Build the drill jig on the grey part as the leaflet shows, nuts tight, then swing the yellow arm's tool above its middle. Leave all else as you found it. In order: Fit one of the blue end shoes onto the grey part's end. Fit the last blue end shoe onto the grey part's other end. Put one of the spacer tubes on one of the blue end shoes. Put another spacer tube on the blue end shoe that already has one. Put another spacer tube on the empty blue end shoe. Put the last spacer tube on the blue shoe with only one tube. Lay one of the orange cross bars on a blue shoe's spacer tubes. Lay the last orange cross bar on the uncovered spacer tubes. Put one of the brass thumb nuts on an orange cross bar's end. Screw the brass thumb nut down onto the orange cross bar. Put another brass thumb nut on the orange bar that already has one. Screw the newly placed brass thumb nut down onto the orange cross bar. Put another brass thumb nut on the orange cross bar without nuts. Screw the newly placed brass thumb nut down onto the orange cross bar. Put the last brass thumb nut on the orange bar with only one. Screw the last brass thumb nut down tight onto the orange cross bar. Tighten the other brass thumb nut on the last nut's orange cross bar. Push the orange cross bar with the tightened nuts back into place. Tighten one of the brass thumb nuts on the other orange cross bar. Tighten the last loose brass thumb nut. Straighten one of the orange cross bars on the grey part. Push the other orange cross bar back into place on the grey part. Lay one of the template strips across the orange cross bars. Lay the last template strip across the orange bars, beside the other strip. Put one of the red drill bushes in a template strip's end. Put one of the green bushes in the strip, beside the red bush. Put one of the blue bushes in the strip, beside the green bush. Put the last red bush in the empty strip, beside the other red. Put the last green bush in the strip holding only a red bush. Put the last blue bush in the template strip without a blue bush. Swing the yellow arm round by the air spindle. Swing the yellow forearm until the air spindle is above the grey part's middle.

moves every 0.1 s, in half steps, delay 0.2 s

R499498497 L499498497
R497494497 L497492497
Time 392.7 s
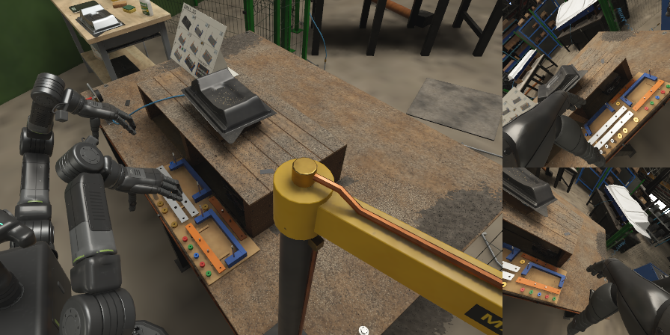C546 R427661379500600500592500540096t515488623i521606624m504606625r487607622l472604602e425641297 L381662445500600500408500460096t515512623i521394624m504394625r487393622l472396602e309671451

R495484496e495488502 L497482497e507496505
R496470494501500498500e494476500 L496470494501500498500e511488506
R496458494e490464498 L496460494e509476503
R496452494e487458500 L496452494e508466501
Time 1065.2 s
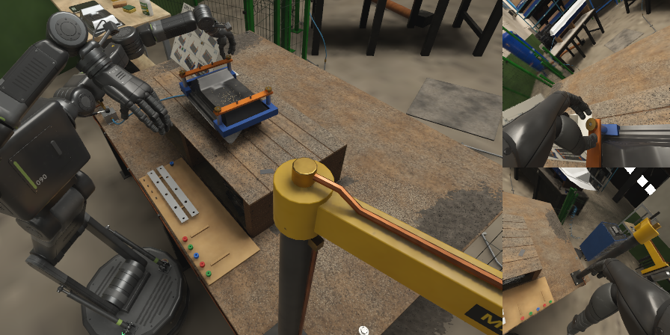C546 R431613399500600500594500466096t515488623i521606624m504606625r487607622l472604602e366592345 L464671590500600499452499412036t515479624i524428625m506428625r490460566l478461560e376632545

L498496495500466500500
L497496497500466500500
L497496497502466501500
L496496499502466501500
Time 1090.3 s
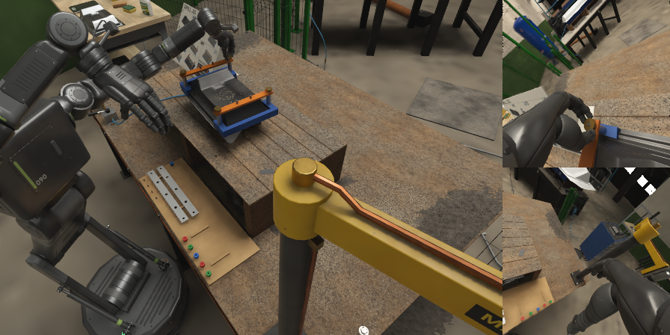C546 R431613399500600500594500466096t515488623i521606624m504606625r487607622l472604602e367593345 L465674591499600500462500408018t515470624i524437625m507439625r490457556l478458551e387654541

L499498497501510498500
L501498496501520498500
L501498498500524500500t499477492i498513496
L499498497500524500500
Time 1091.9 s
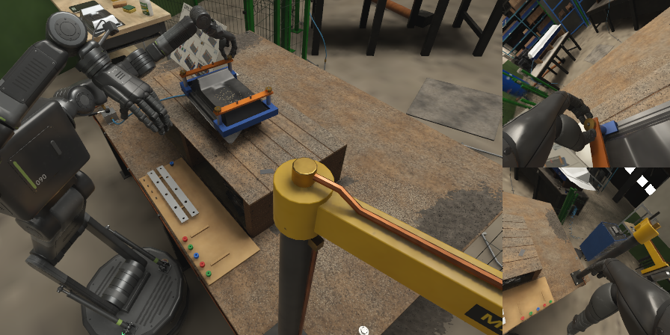C546 R431613399500600500594500466096t515488623i521606624m504606625r487607622l472604602e367593345 L465674591500600500421500439017t517470624i524437625m505440625r490457556l478458551e380654544

L500498496500516500500
hold
Lt494478492
hold
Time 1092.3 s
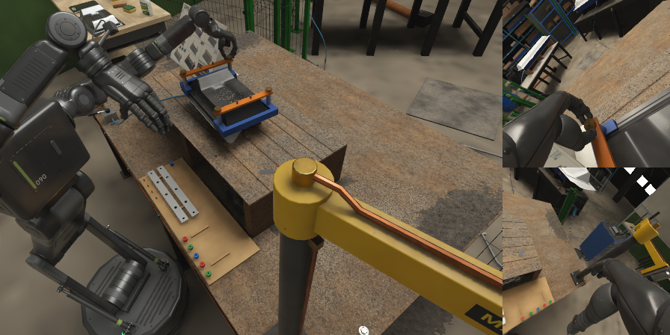C546 R431612399500600500594500466096t515488623i521606624m504606625r487607622l472604602e367593345 L465674591500600500414500449017t518470624i524437626m505440625r490457556l478458551e380653544

Lt493479492m501506497
L500498496500506500500
L500498496500514500500
L500496496501522498500
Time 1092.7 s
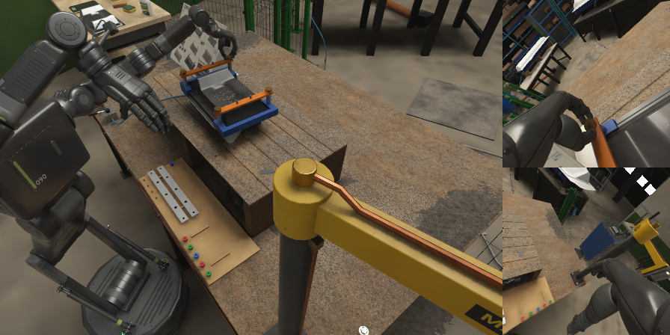C546 R431612399500600500594500466096t515488623i521606624m504606625r487607622l472604602e367593345 L465674591500600500413500450017t517470624i524437626m506440625r490457556l478458551e380653544

L498498495501524498500
L498498495500526500500
L498498493500526500500
L498496495500520500500t492478492m501506498
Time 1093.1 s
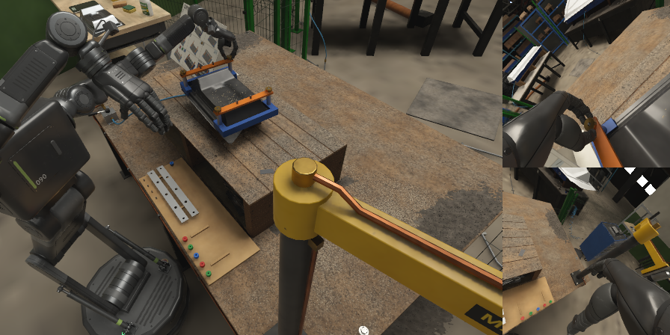C546 R431613399500600500594500466096t515488623i521606624m504606625r487607622l472604602e367593345 L465674591500600500407500464017t517470624i524437626m506440625r490457556l478458551e380652544

hold
hold
hold
L498498493500492500500t495484495i499510497m500504499e493500502
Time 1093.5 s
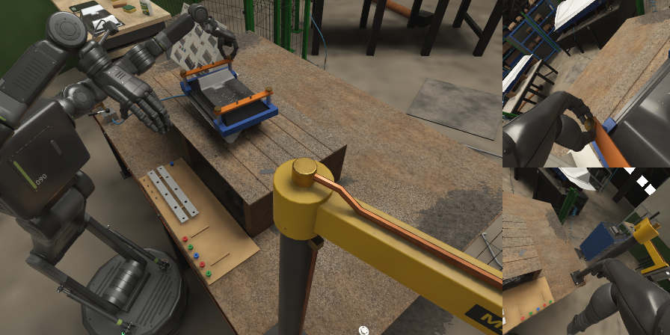C546 R431613399500600500594500466096t515488623i521606624m504606625r487607622l472604602e367593345 L465674591500600500404500472018t516471624i524437626m506440625r490457556l478458551e381650544

L498498493500480500500t498495499i500503499m500501500e490506503
L498498493502474501500t500501500i500499500m500499500
L496498494500474500500i499498500m500498500
L498498495500482500500t500501500i499498500m500498500
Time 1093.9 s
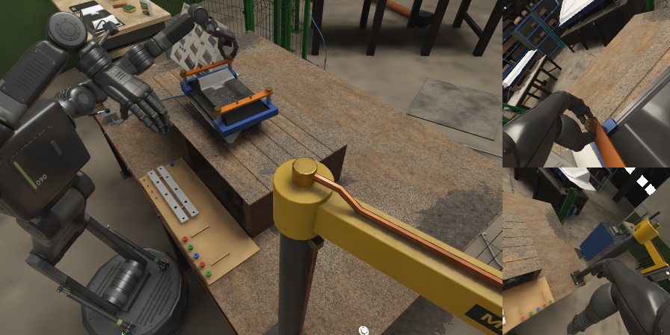C546 R431612399500600500594500466096t515488623i521606624m504606625r487607622l472604602e367593345 L465674591500600500408500461020t516472625i524436626m506439625r490457556l478458551e379651545

L498498495500494500500t501502500i500498500m500498500
L496494494500510500500t501505500i500495500m500493500r500501501l500501501
L496486494500520500500t500510499i500490499m501486499r500501502
L495470496500516500500t499507499i500492499r500502506l501502505e480420514
